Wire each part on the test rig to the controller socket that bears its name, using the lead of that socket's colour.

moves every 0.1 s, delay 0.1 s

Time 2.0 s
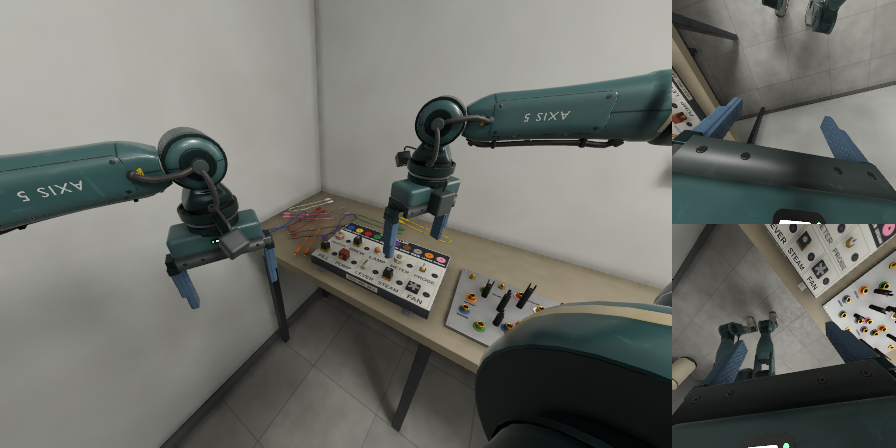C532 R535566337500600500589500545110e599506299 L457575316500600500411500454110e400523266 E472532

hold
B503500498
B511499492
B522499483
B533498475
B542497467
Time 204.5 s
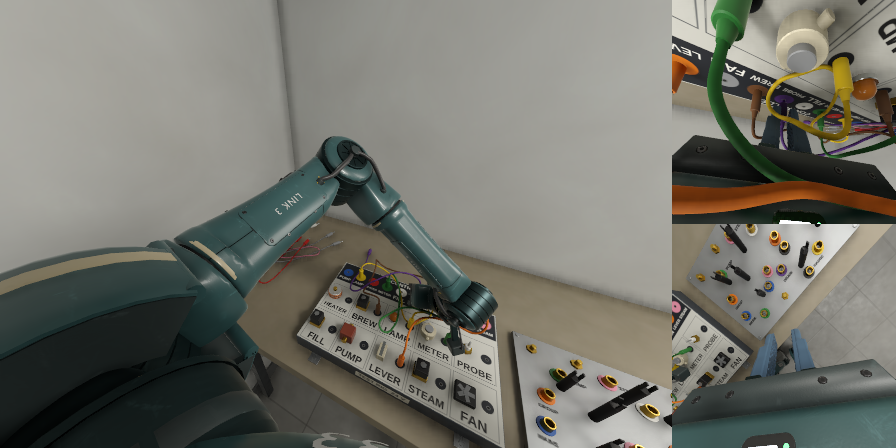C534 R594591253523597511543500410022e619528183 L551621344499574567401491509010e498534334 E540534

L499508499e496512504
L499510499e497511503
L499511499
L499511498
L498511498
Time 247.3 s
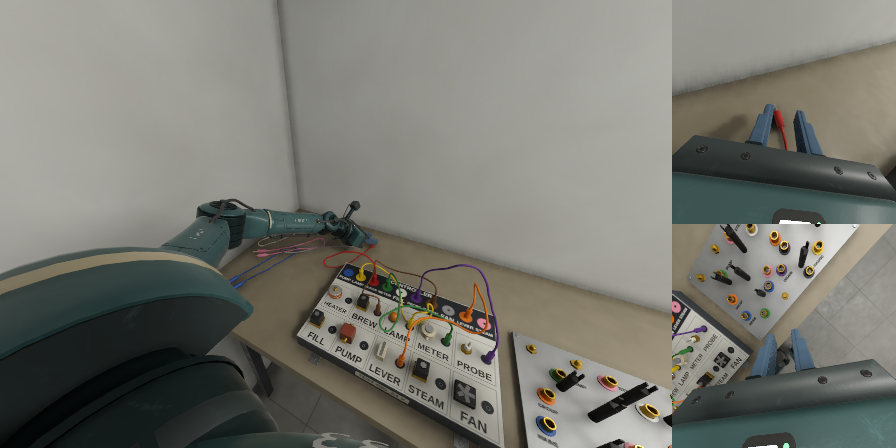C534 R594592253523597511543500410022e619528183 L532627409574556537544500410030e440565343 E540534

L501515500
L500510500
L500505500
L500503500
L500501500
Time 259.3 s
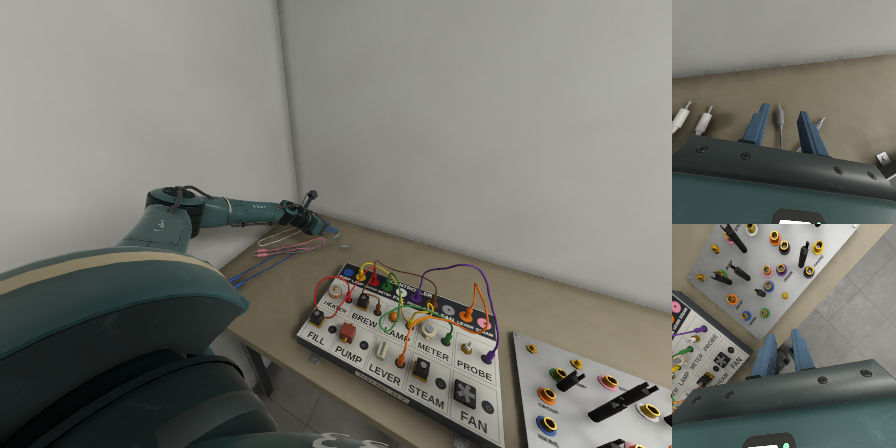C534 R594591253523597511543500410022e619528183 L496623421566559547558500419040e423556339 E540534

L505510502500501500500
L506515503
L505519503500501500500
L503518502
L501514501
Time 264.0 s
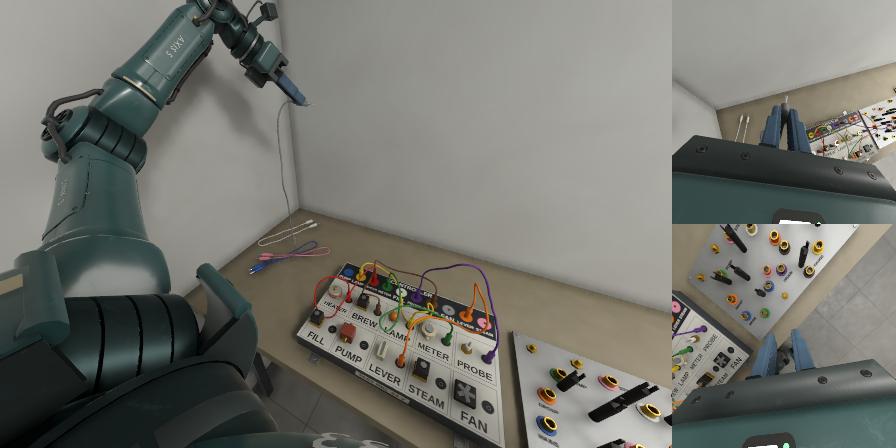C534 R594591253523597511543500410022e619528183 L477514404561570538553499415010e415522331 E540534

L498488498500500501500
hold
hold
hold
hold
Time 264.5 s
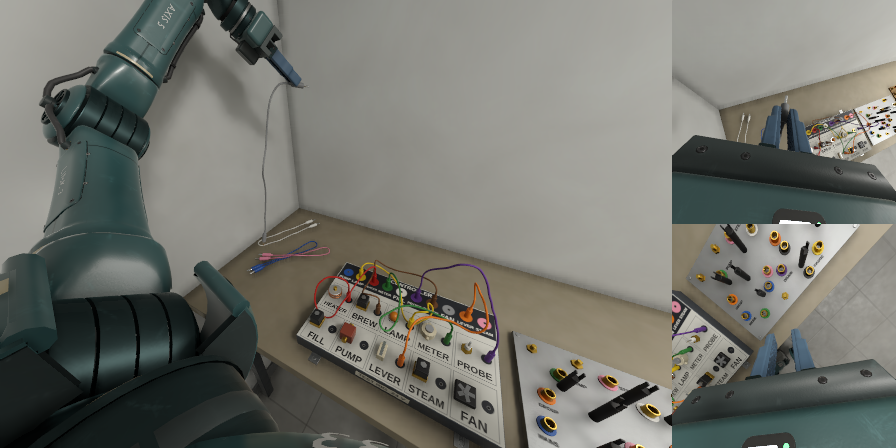C534 R594591253523597511543500410022e619528183 L476507403560571537553500415010e418518332 E540534

hold
L500501501
hold
hold
hold
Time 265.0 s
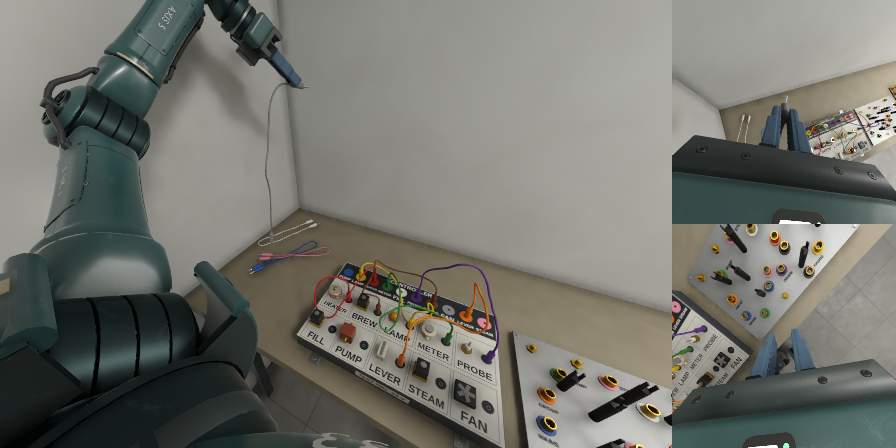C534 R594591253523597511543500410022e619528183 L476507403560571537553500415010e418518332 E540534

hold
hold
hold
hold
hold
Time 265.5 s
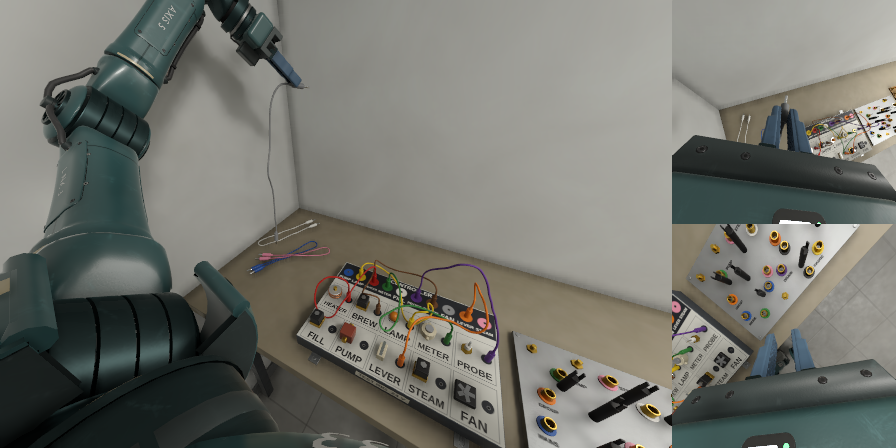C534 R594591253523597511543500410022e619528183 L476508403560571537553500415010e418518332 E540534

hold
hold
hold
hold
hold
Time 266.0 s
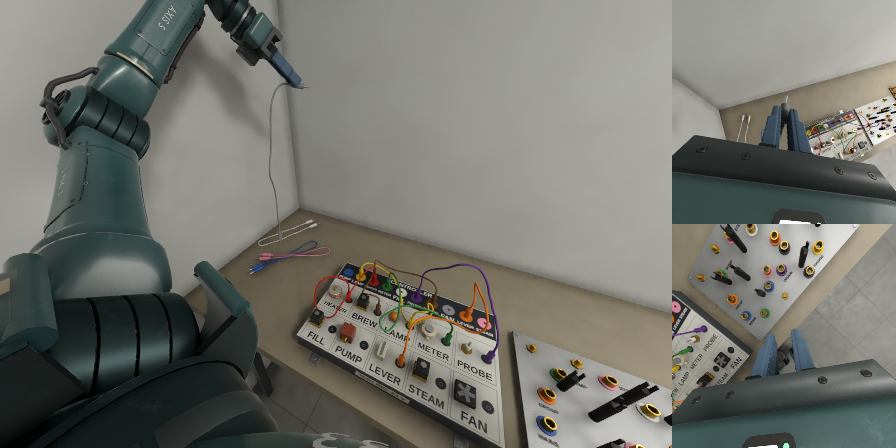C534 R594591253523597511543500410022e619528183 L476507403560571537553500415010e418518332 E540534

hold
hold
hold
hold
hold
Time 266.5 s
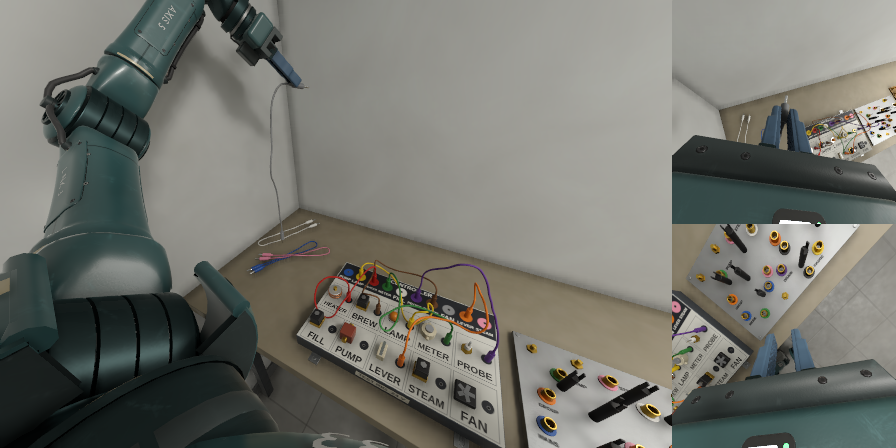C534 R594591253523597511543500410022e619528183 L476507403560571537553500415010e418518332 E540534

hold
hold
hold
hold
hold
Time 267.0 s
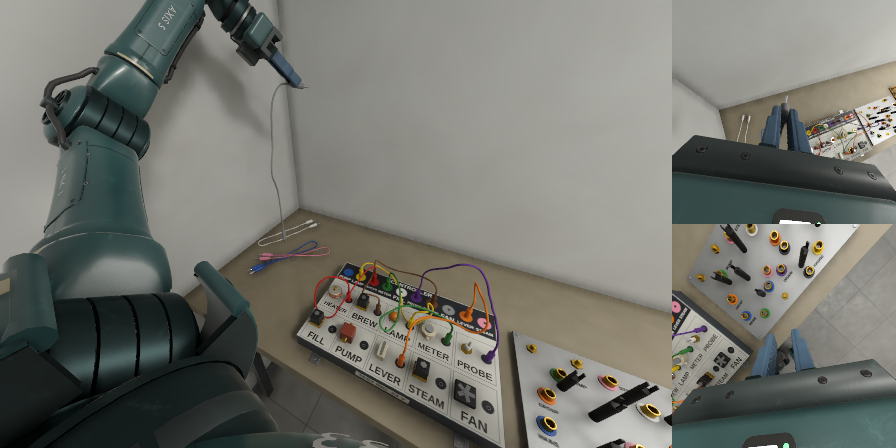C534 R594591253523597511543500410022e619528183 L476507403560571537553500415010e418518332 E540534

hold
hold
hold
hold
hold
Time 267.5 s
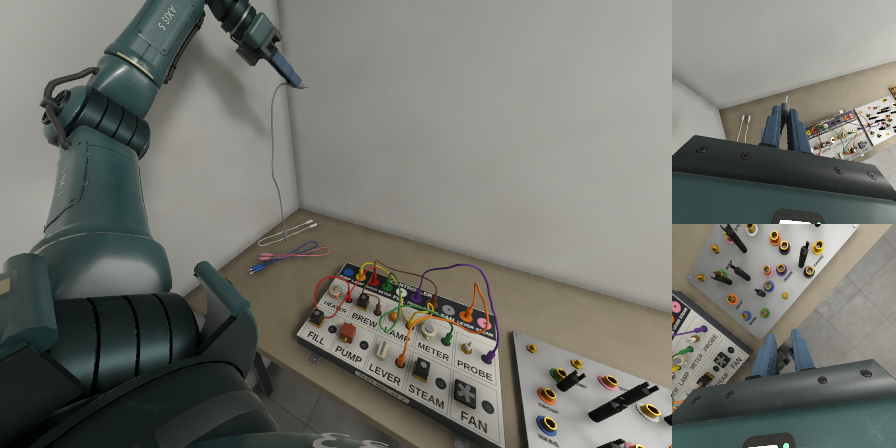C534 R594591253523597511543500410022e619528183 L476507403560571537553500415010e418518332 E540534

hold
hold
hold
hold
hold
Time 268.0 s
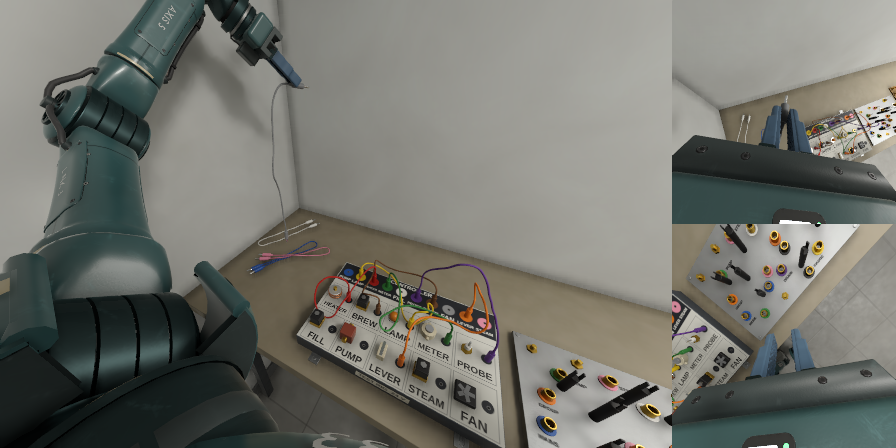C534 R594591253523597511543500410022e619528183 L476507403560571537553500415010e418518332 E540534

hold
hold
hold
hold
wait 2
L509501500501500499500
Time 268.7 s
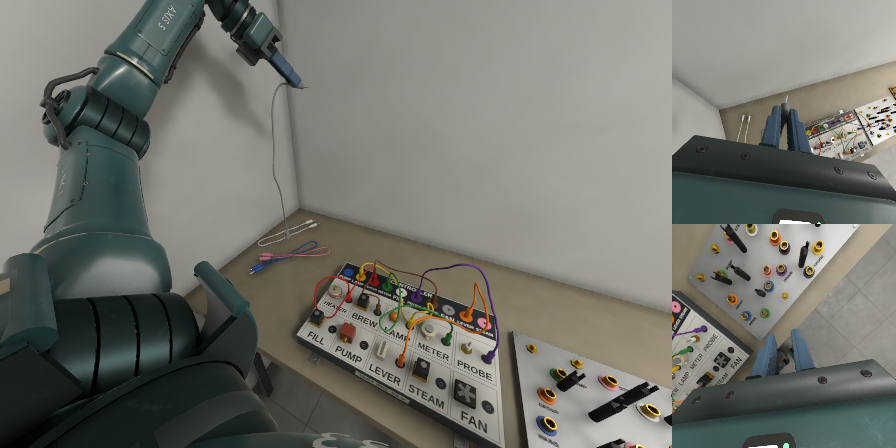C534 R594591253523597511543500410022e619528183 L476507403560571537553500415010e418518332 E540534

L520502500502500498500
L535503500503500496500
L548504500504500494500
L555505500504500493500
L557505500504500492500
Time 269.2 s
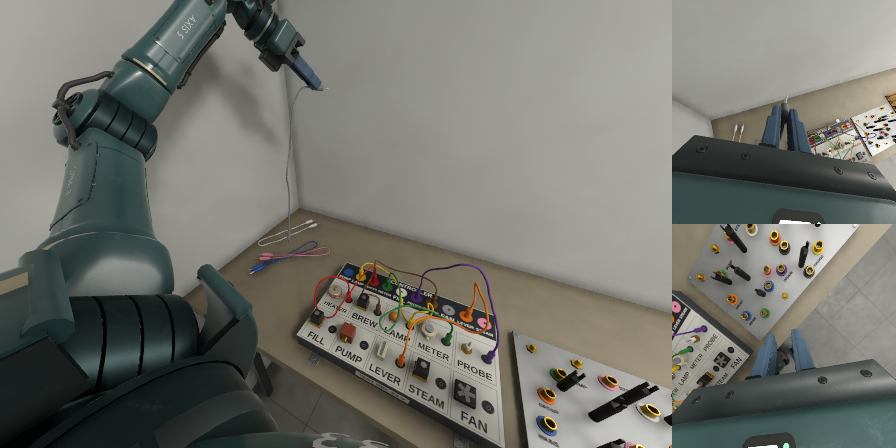C534 R594591253523597511543500410022e619528183 L490509403564566540553500415010e420519333 E540534

L557504500505500492500e514496506
L557504501505500493500
L557504500505500493500
L557505500505500492500
L556505500505500492500
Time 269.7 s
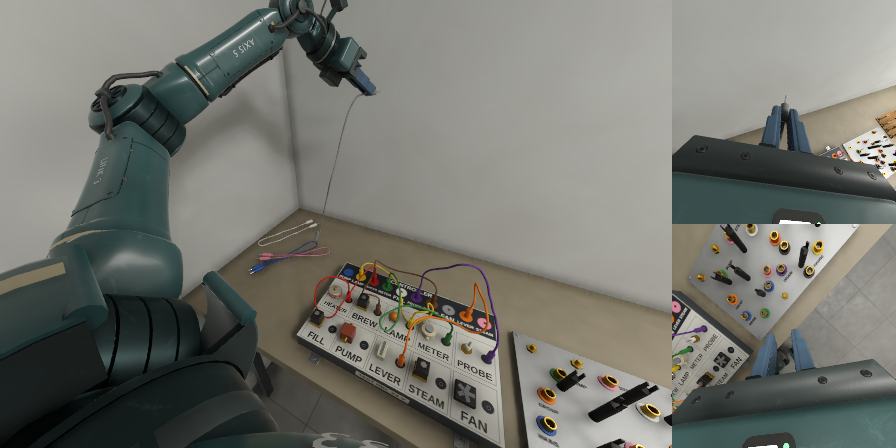C534 R594591253523597511543500410022e619528183 L521512403572553545553500415010e429518337 E540534

L557505500505500493500
L557504500505500493500
L556505500505500493500e535495505
L552508501504500493500e535496504
L545512500504500494500
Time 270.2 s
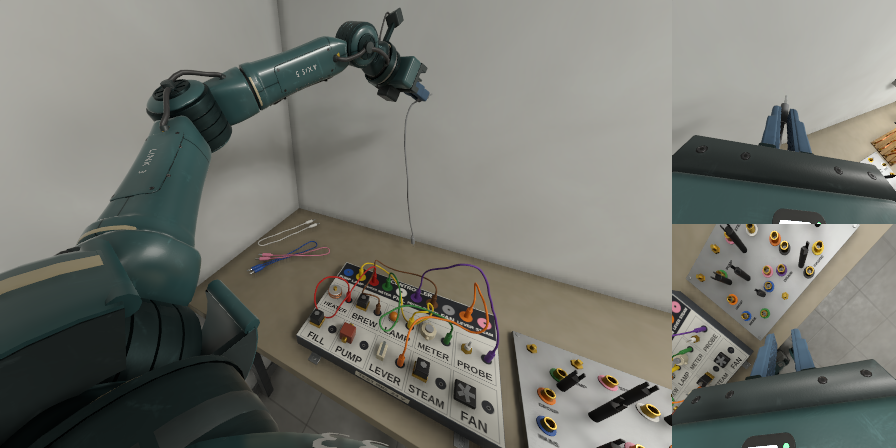C534 R594591253523597511543500410022e619528183 L550514403578540548553500415010e446516341 E540534

L531523498504501498500
L517533494505504502500
L508536484508510511500
L504536473512515520500
L503534463516519526500
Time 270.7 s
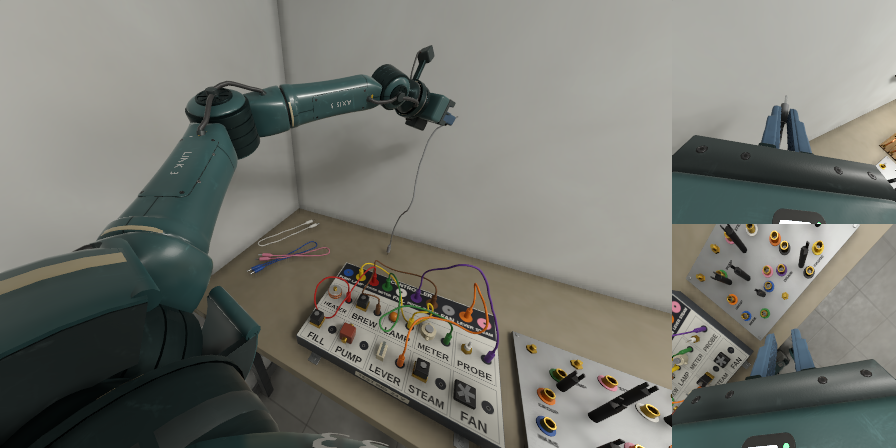C534 R594591253523597511543500410022e619529183 L568529399581535546546510412010e455519343 E540534

L503535459519523530500
L503534458519524531500
L502534458519524532500e514489496
L502534459519524532500e519486494
L501532460519524532500e523486493
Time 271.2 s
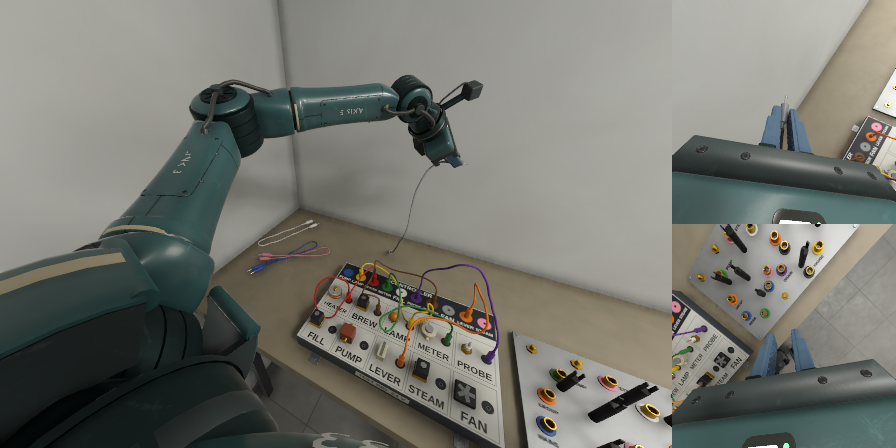C534 R594591253523597511543500410022e619529183 L569548377570564532491552415010e458517342 E540534

L501532460519524531500e527487492
L501532461520524531500e531487490
L500533461520524532500e536487487
L501531462519524532500e540488483
L501529463519523531500
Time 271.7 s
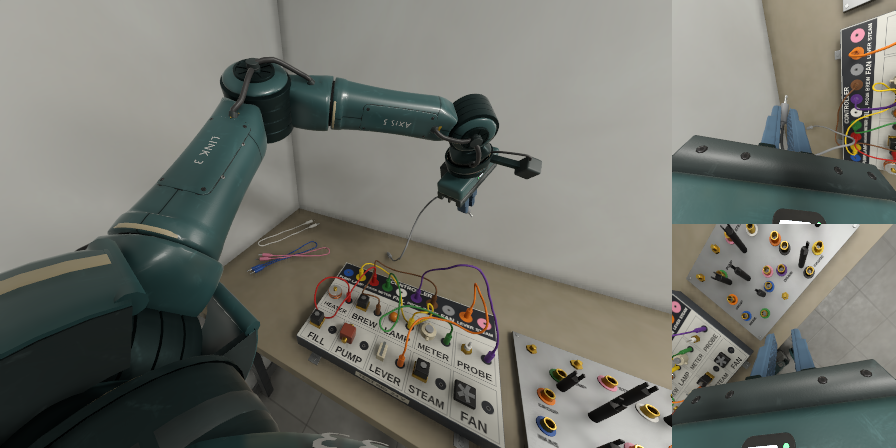C534 R594591253523597511543500410022e619529183 L570564358542584534432554451010e474510337 E540534

L501529464519523530500
L501532467517521527500
L500536473514517523500
L500542483509511515500
L499547493504505507500
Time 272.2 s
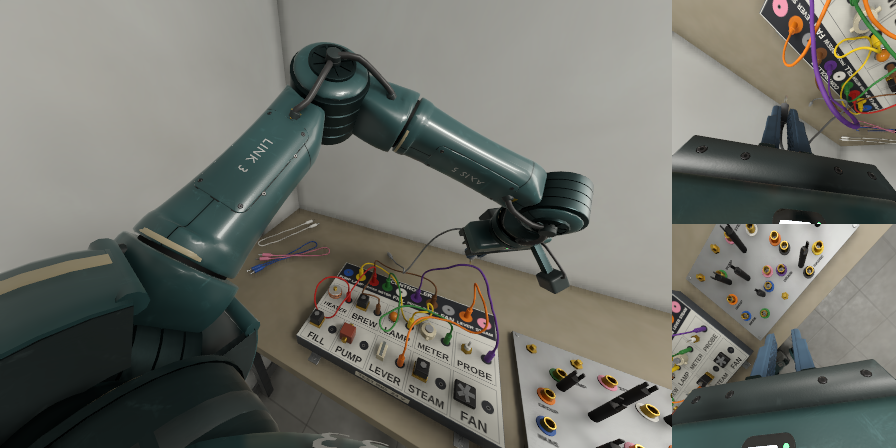C534 R594591253523597511543500410022e619529183 L570581339512584553401514501010e497509326 E540534

L498551498501502502500
L498551500
L499545500
L499537500e506527505
L499524500e502522506
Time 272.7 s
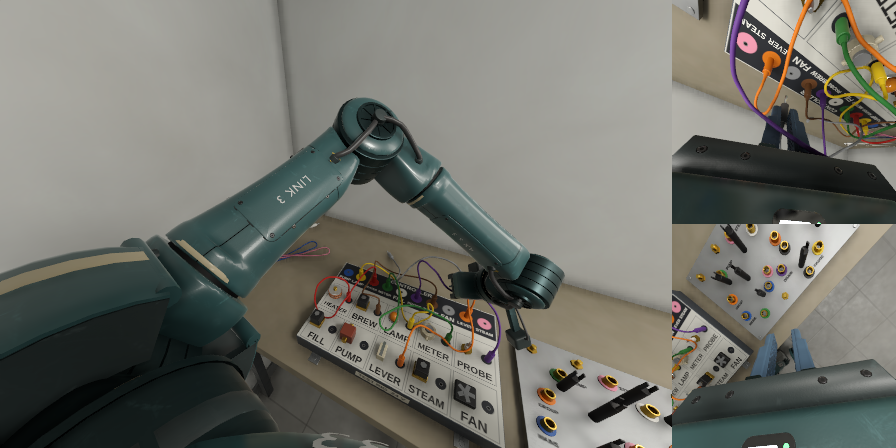C534 R594591253523597511543500410022e619529183 L569610336508582557400503509010e506523325 E540534

L500513500
L500505500
L500502500
hold
hold
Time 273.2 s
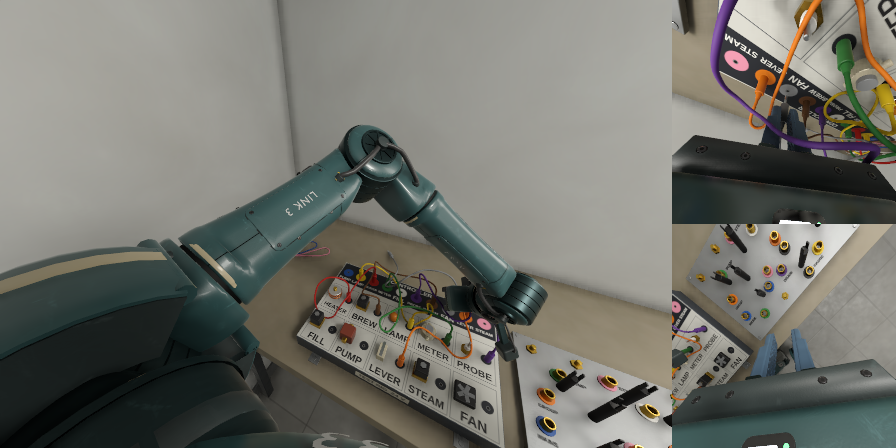C534 R594592253523597511543500410022e619529183 L569617336508582557400503509010e507529327 E540534

hold
hold
hold
L500501500
L500502500501500502500
L501504500
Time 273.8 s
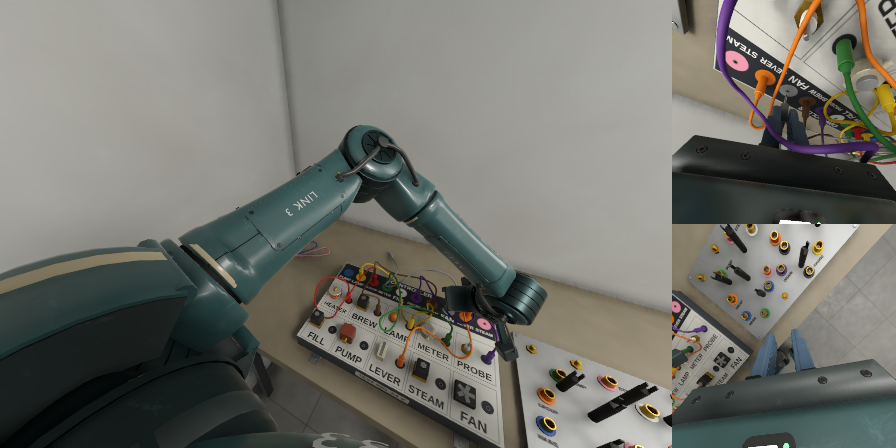C534 R594592253523597511543500410022e619529183 L569617336508582557400503509010e507529327 E540534

L501505500501500502500
L500505501
L500505501
L500505500
L500505499e499506502
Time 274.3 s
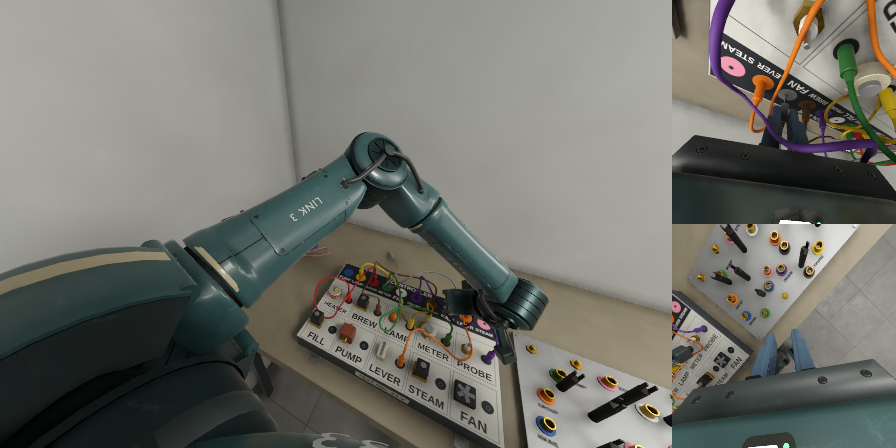C534 R594592253523597511543500410022e619529183 L569620336506581558400500509010e509531326 E540534

L500505500e498510504
L500504500e498511504
L500504500e498507503
hold
hold
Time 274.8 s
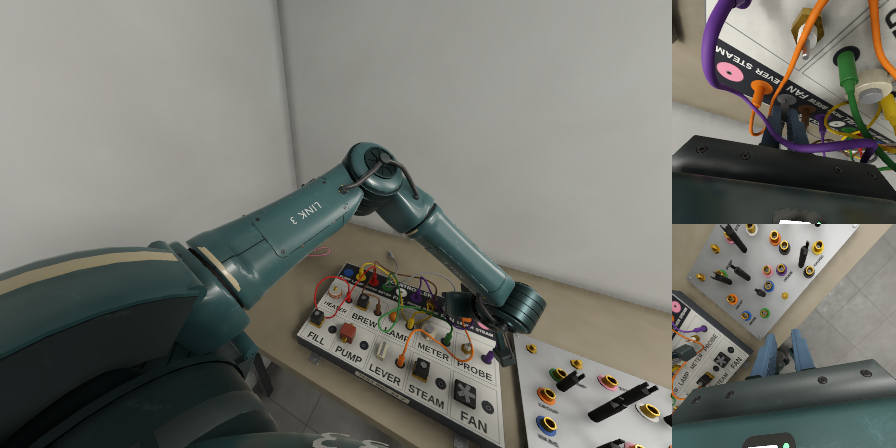C534 R594591253523597511543500410022e619529183 L569621336506581559400501509010e508535327 E540534

hold
hold
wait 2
L500503500
L500504500
L500506499
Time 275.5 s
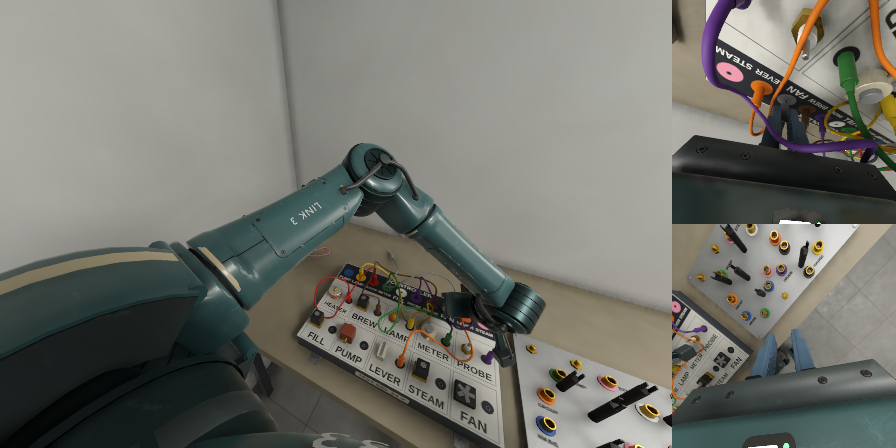C534 R594592253523597511543500410022e619529183 L569622336506581559400501509010e508535327 E540534

L500507499
L500508499
L500509499
L500509499
L500510499
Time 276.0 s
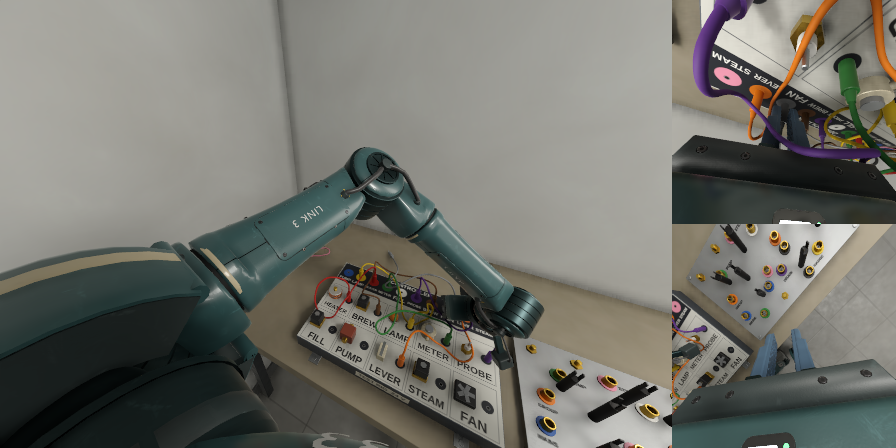C534 R594592253523597511543500410022e619529183 L569623336506580559400501509010e509536327 E540534

L500512499
L500513499
hold
hold
hold
L500507500498500500500
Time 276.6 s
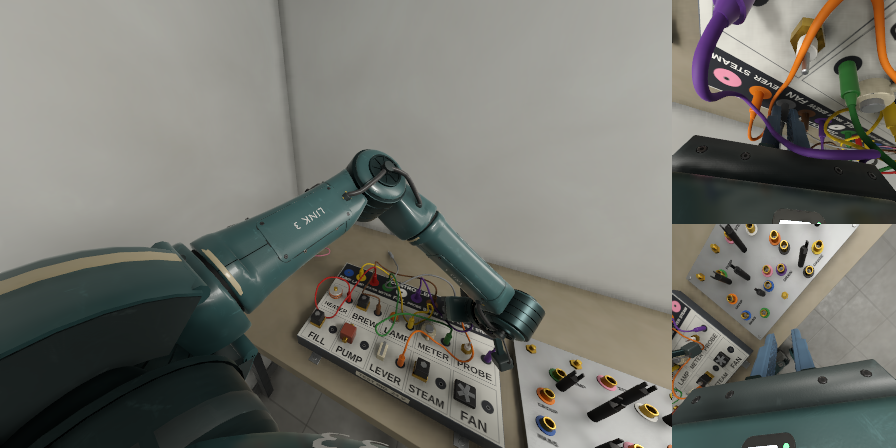C534 R594592253523597511543500410022e620529184 L569623336506579561400500508010e510537327 E540534

L500502500500500500510
L500500500500500500506
hold
hold
hold
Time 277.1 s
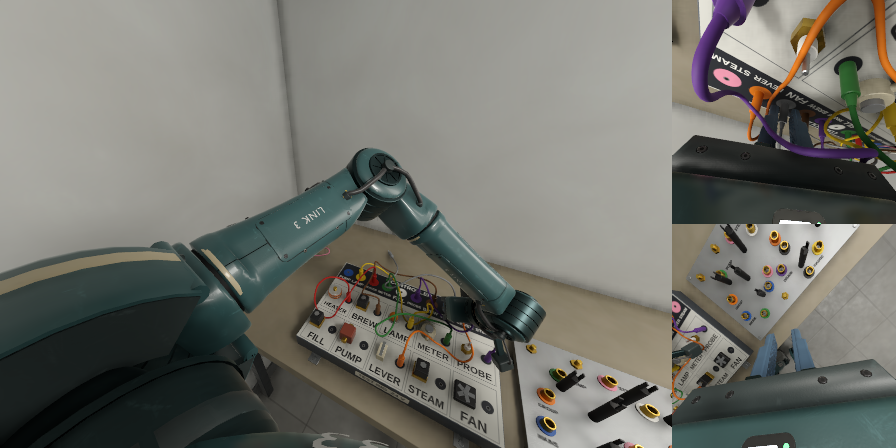C534 R594591253523597511543500410022e619529183 L569623336505579561400500508016e509536326 E540534

L500497498
L500492495
L500482491
L499473489
L499462489
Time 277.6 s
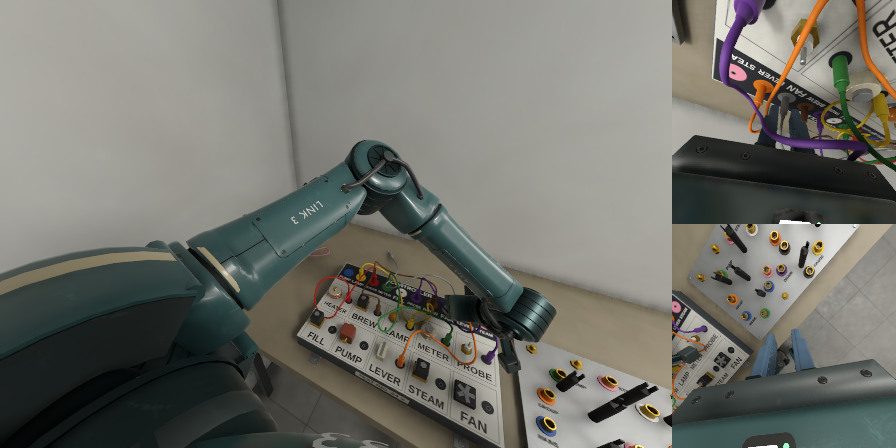C534 R594592253523597511543500410022e619529183 L569618333506579561400501508016e509534326 E540534

L499454492500499500526
L499450498500497498500
L498453504499493494500
L495463514498485487500
L492475523497477481500
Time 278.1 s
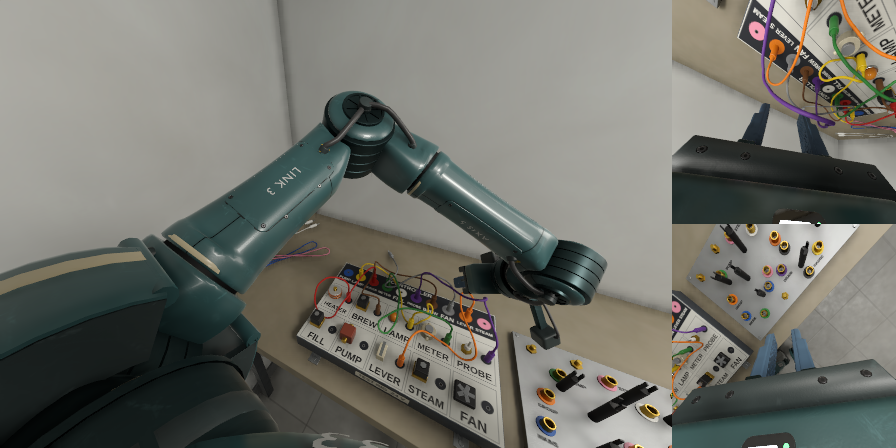C534 R594592253523597511543500410022e619529183 L568593332506579560400508500042e503519327 E540534

L490485528496471476500
L490493530496468474500
L490497531496467473500
L490500531496467473500
L490502532496467473500e479507512
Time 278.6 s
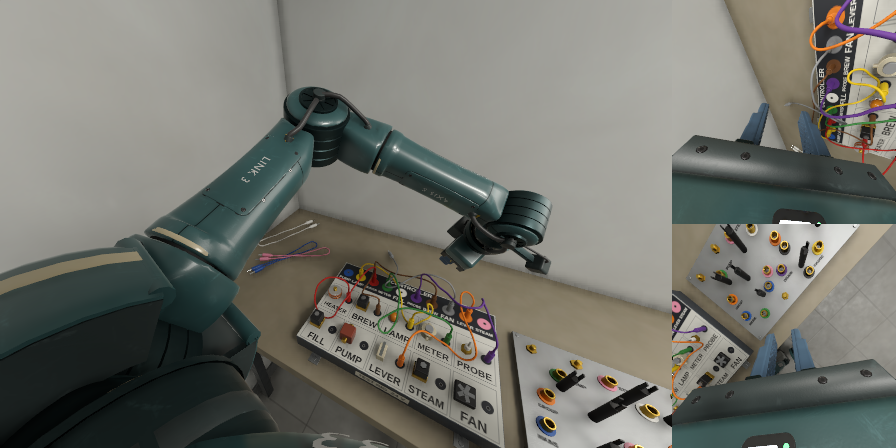C534 R594592253523597511543500410022e619529183 L563587346509580559424544452042e490518335 E540534

L490504532496468473500
L490507532496468473500
L490511531496467473500
L490514531496467473500
L490516531496467473500
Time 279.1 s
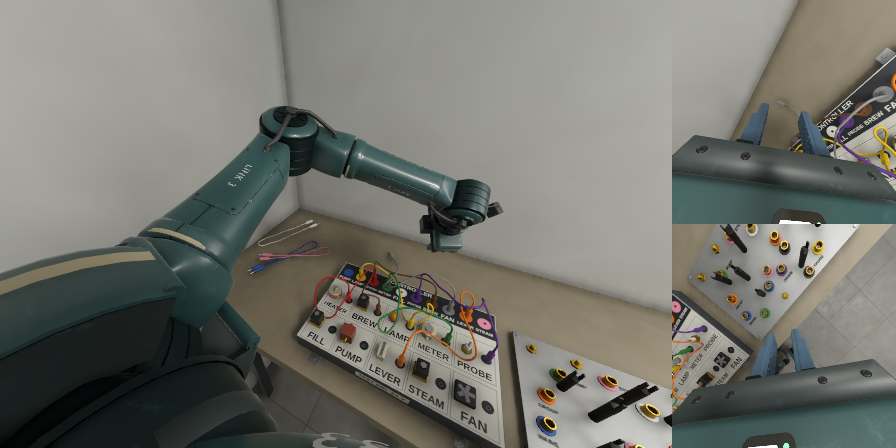C534 R594591253523597511543500410022e619529183 L558590363513580559494560420042e479525341 E540534

L489519532496467473500
L490521531496468473500
L490524532496468473500
L489527532496467473500e491524504
Re500499500 L489530531496467473500e494524502
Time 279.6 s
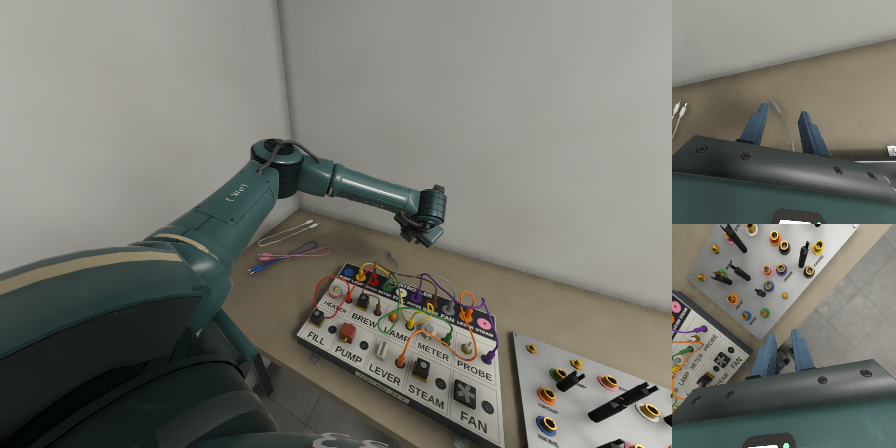C534 R594591253523597511543500410022e619529183 L552602382516577562573533440042e471537346 E540534

L489532530497469474500e496526501
L490534525498474479500e499527500
L491533518498481484500e499523499
L494523510499490490500
L496514504500496496500
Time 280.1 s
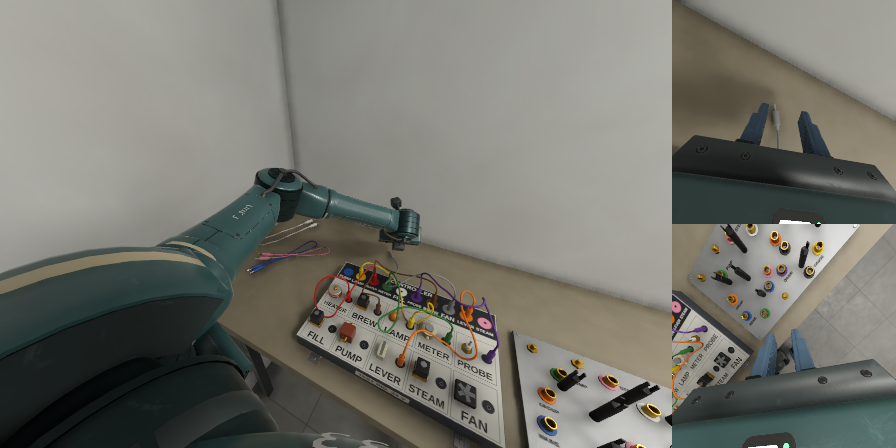C534 R594591253523597511543500410022e619528183 L546619395515575565598496482042e469551346 E540534

L498507501
L500502500
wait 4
L501499500
hold
hold
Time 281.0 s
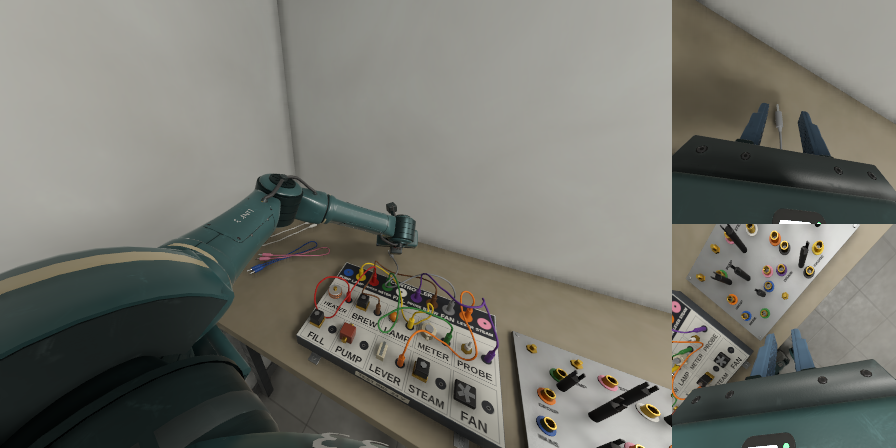C534 R594591253523597511543500410022e619528183 L546622396515574565598495483042e469553346 E540534

hold
L500505501499500500486
L500511501498500500500
L501517501497500500500
L501520500
L500518498499500500500
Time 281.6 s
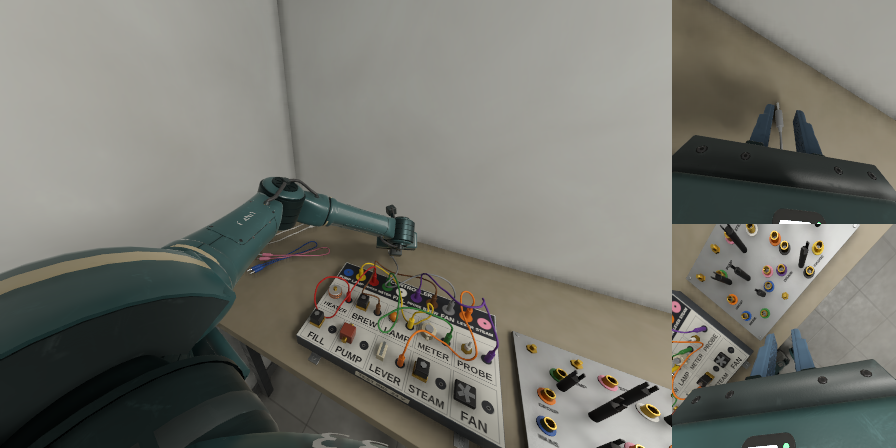C534 R594591253523597511543500410022e619528183 L546625396515575564598494483028e470555345 E540534

L500514497
L501509498
L500505499
hold
hold
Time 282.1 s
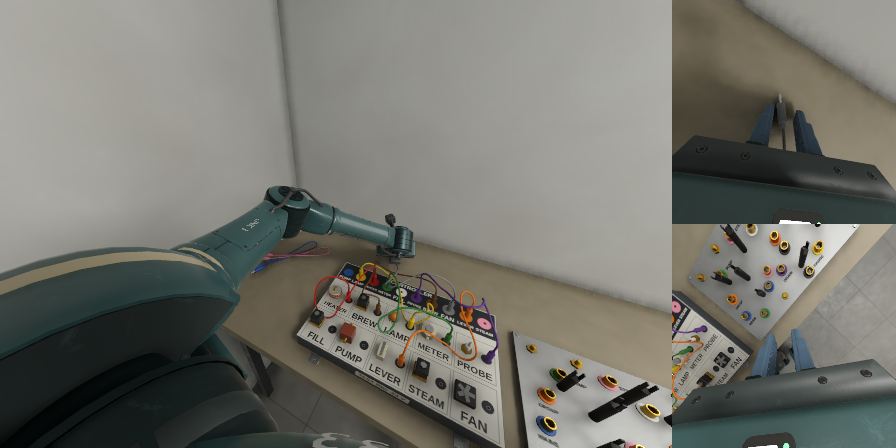C534 R594591253523597511543500410022e619528183 L546633396515576563598494483028e472559344 E540534

L500500500500500500472
hold
hold
hold
hold
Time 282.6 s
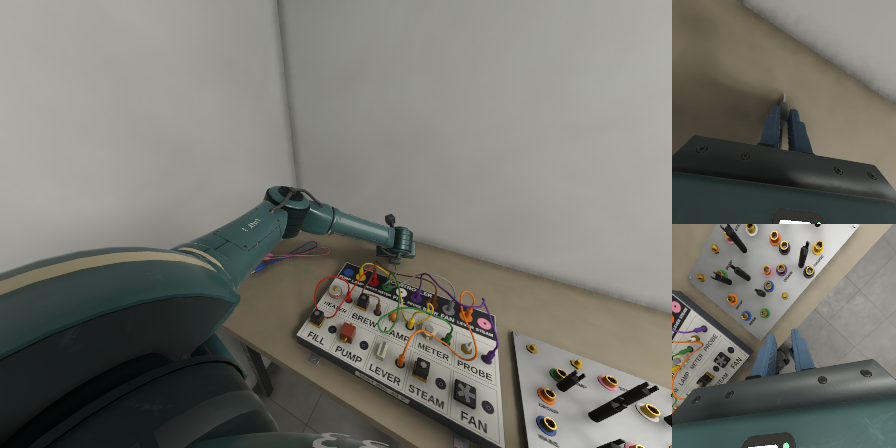C534 R594591253523597511543500410022e619528183 L546633396515576563598494483011e472559344 E540534

hold
L500499500
L500492500
L500484500
L500480500
L500481500
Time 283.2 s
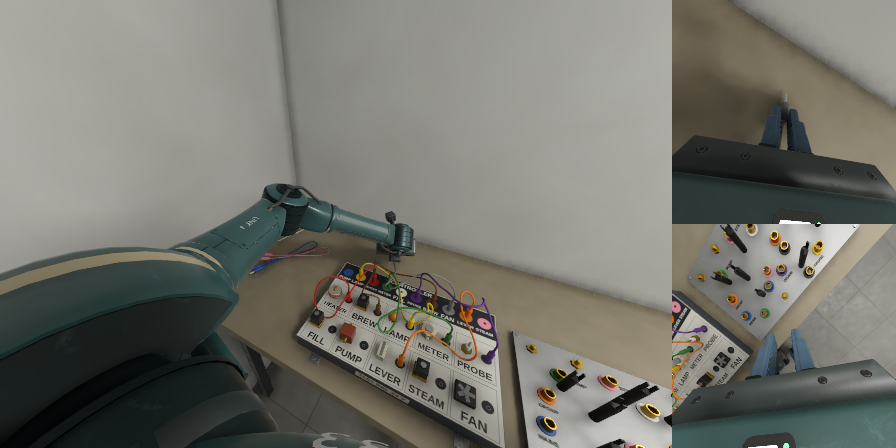C534 R594591253523597511543500410022e619528183 L546630396515576563598494484010e471557345 E540534

L500488500
hold
hold
hold
hold
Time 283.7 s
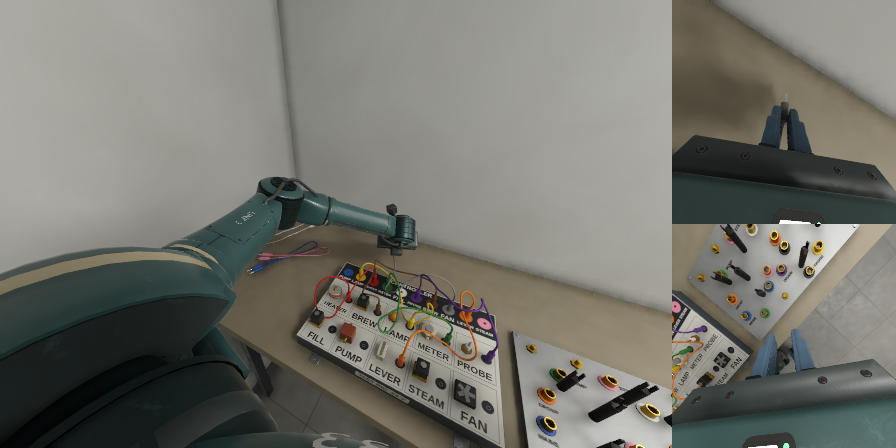C534 R594591253523597511543500410022e619528183 L546624396515576563598494483011e470554346 E540534

hold
L500494500
L500486500e497489501
L500473500
L500464500
L500460500
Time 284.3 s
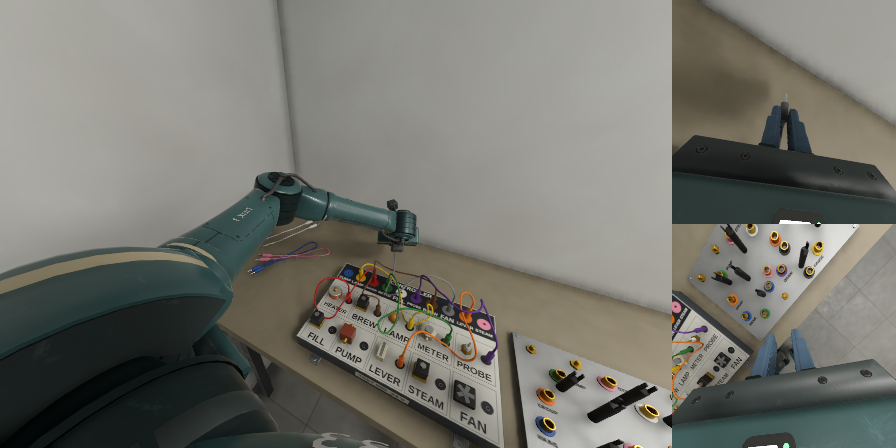C534 R594592253523597511543500410022e619529183 L546619396515576563598494483011e468551346 E540534

L500462500
L500471500
L500481500
L500491500
hold
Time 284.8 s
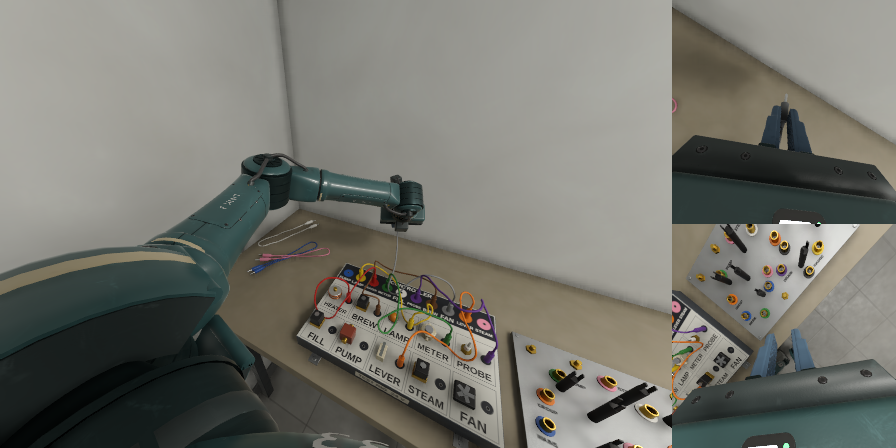C534 R594592253523597511543500410022e619529183 L546601396515576563598494483011e465544347 E540534

hold
hold
hold
L500501500
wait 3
L500500500 B499498500
B497492500
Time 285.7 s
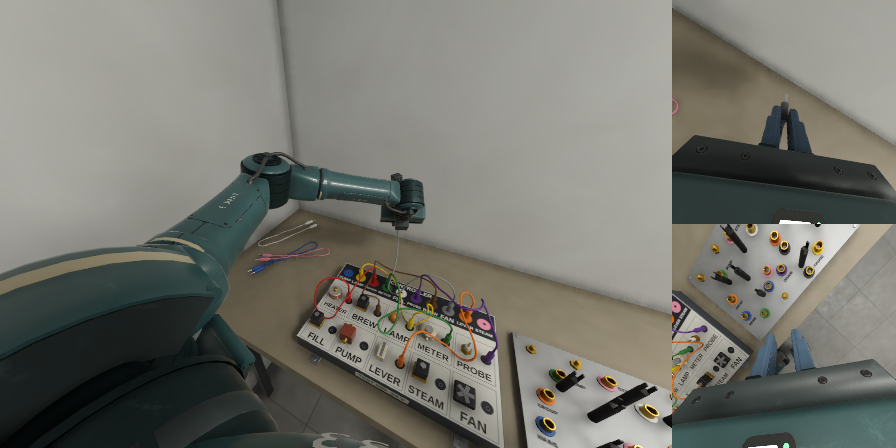C534 R594592253523597511543500410022e619529183 L546601396515576563598494483011e465544347 E540534

B494483500
B491476501
B489472501
B489472501
B491476501
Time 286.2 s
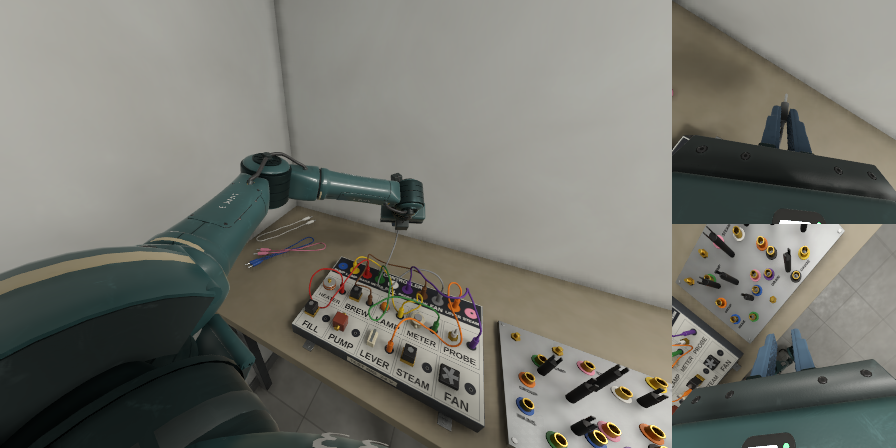C534 R594592253523597511543500410022e619529183 L546601396515576563598494483011e465544347 E540534

B494483500
B497492500
hold
hold
hold
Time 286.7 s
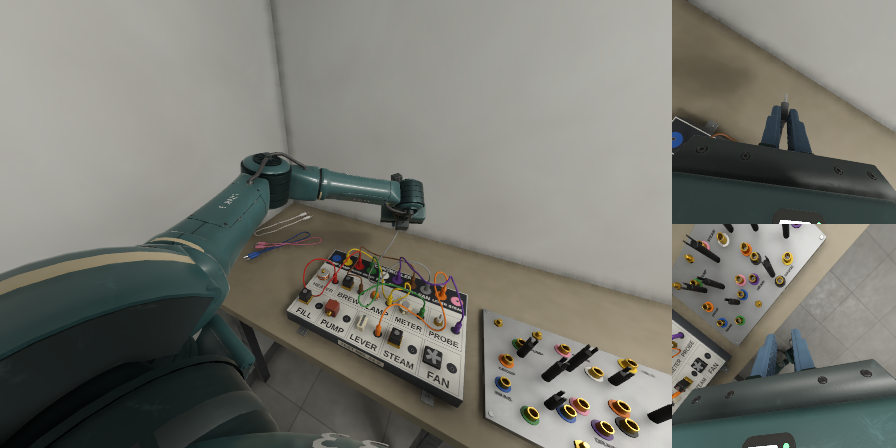C534 R594592253523597511543500410022e619529183 L546601396515576563598494483011e465544347 E540534

hold
hold
hold
hold
L501495494501505503500
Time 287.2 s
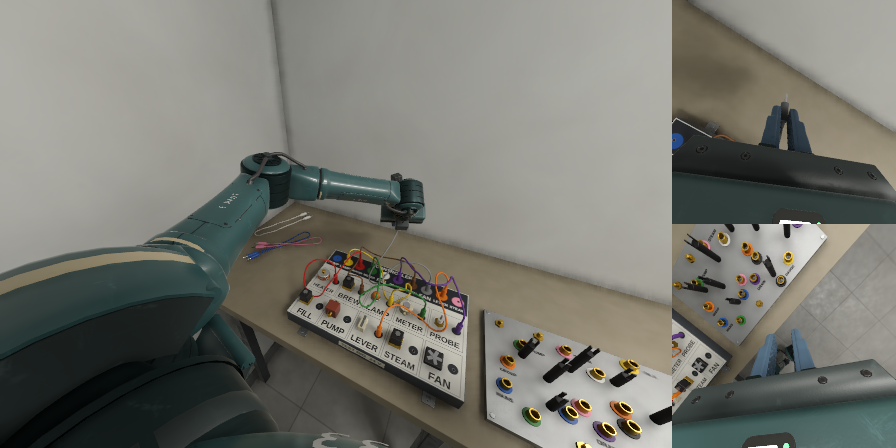C534 R594592253523597511543500410022e619529183 L546601396515576563598494483011e465544347 E540534

L502489486501512507500
L504483476502521512500
L505479467504528516500
L506478462505532518500
L506479460506534520500
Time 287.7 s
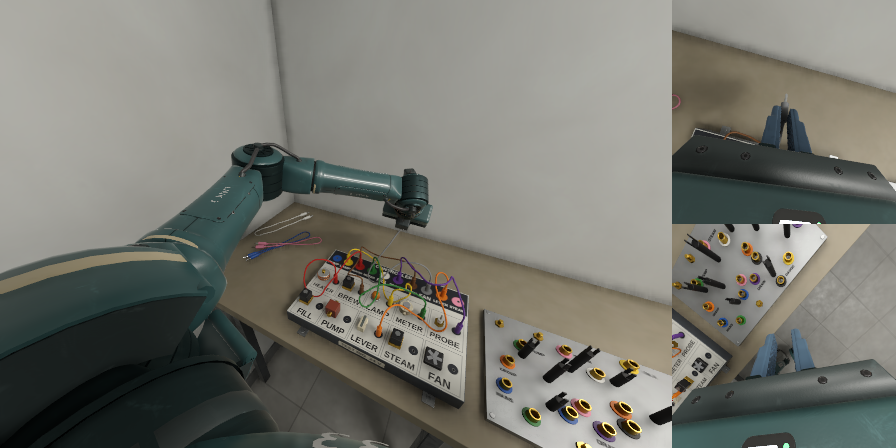C534 R594592253523597511543500410022e619529183 L548594386521577561589511455011e462539347 E540534

L506482460507535520500e498478497
L506484460508535520500
L506486460509534521500
L506489460509534521500
L506491460510534521500
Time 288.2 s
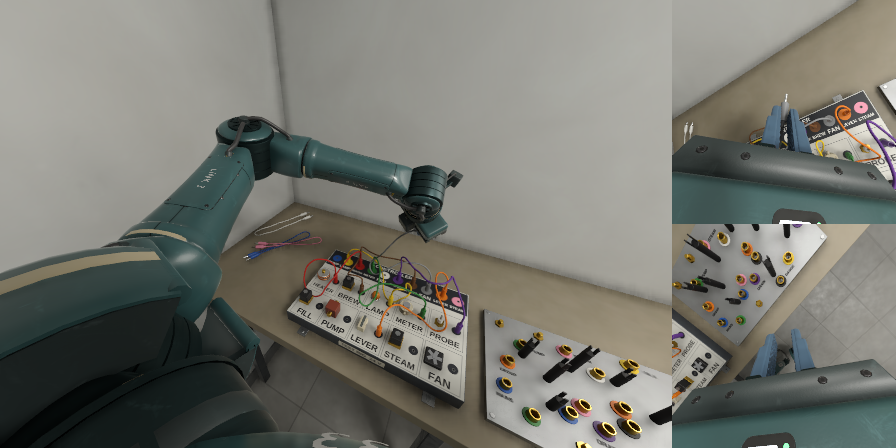C534 R594592253523597511543500410022e619529183 L550585366529578556541543419011e461528345 E540534

L506492461511534521500
L506494461512534521500
L505497461512534522500e517481492
L505499461513534522500e521479489
L505501460513533522500
